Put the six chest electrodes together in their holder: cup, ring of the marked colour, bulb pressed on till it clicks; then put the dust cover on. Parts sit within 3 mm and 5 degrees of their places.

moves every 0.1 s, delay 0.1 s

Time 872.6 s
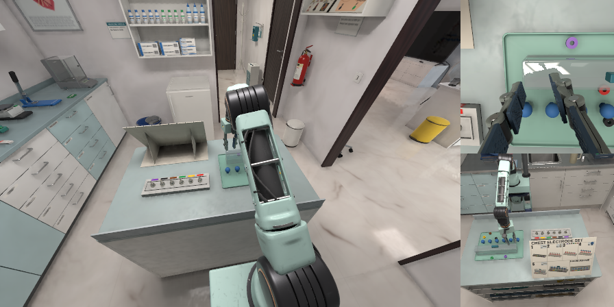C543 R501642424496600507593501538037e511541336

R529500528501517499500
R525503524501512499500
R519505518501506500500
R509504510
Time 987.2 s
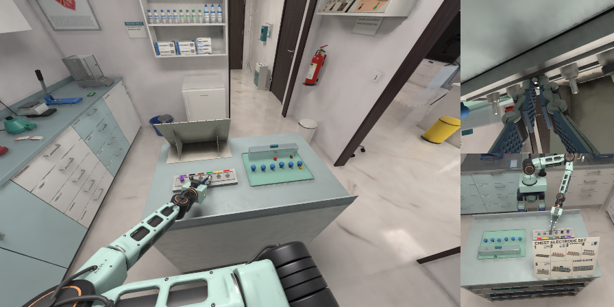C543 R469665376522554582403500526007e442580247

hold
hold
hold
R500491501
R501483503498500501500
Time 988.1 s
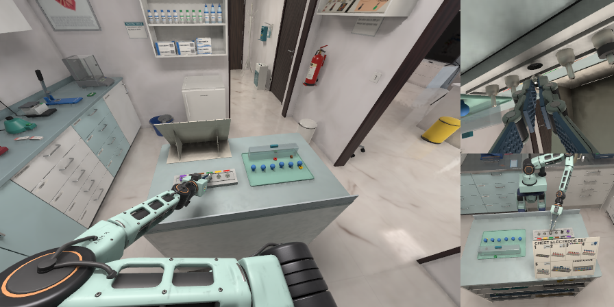C543 R469660378520563575404499527007e445561258

R502497504483500506500
R501497504483500507500
R501497504483501507500
R501497504483501506500e544471546
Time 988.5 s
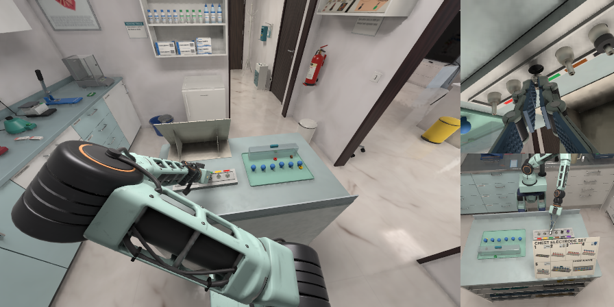C543 R470659379514581557404497528007e460537282

R501497504483501506500e541480542
R500497504482501506500
R501497504482501506500
R501498504483502506500
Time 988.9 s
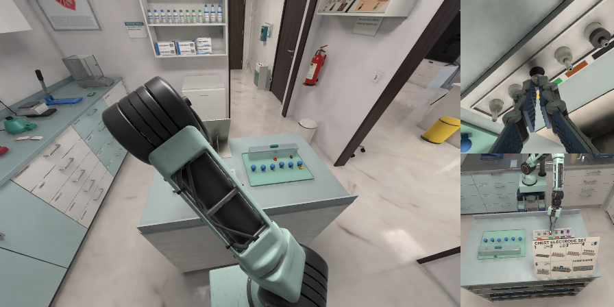C543 R470657381508594534405497530007e478527300

R501498503483502506500
R501498503483501506500
R501498504483501506500
R501499504483502506500
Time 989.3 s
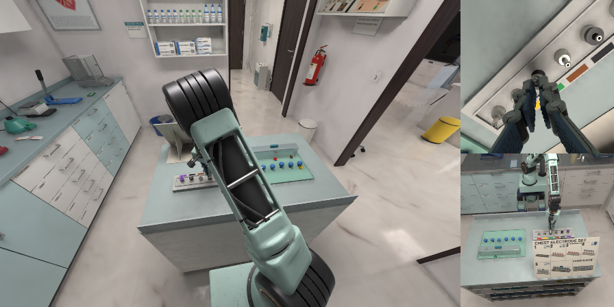C543 R471656383501600510406497533007e489528313

R501498504482502506500
R501499504483501505500
R502502506487501504500
R502504506492501502500
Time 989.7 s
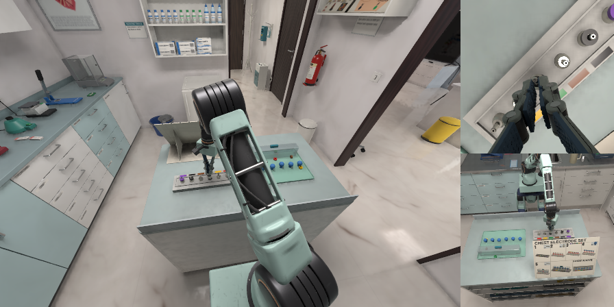C543 R471655385493598483406499535007e496537327

R501503504496500501500
hold
hold
hold
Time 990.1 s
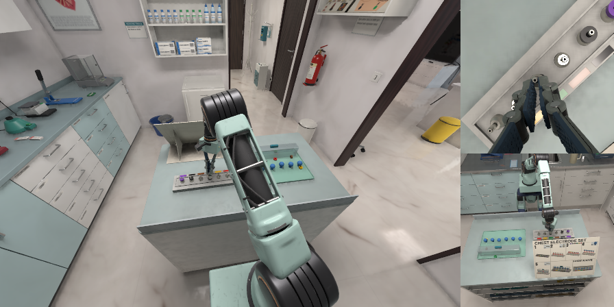C543 R472656387491597476407500536007e497543332

R499503500501500500500
R499505501
R499506501
R500506501e496504500
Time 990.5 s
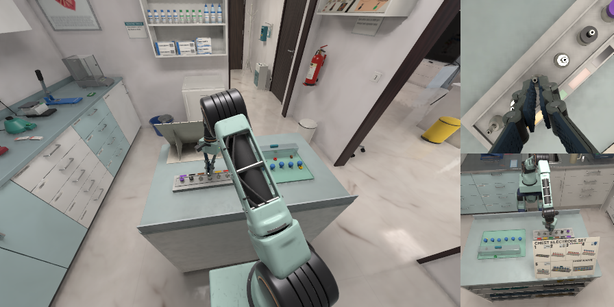C543 R472657387491597477407500536007e497543332

R500505500499500501500
R500504500497500501500
R501504502494501502500
R501504503491500504500
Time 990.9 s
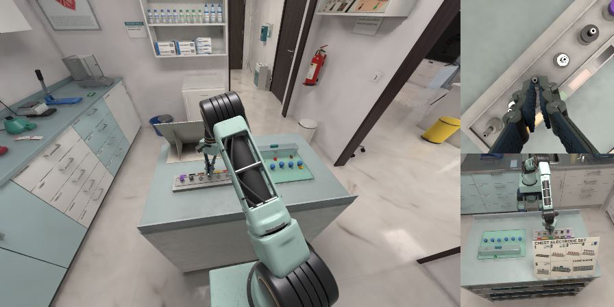C543 R472659387490596475407500536007e496545333

R502505504490500505500
R502505504491500504500
R501504502494500502500
hold
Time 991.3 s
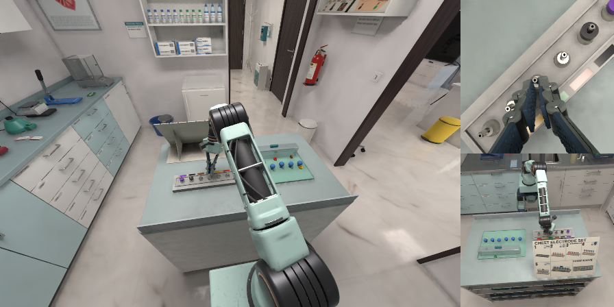C543 R472660389485591462407499536007e500556340

hold
R500500500500500500500
hold
hold
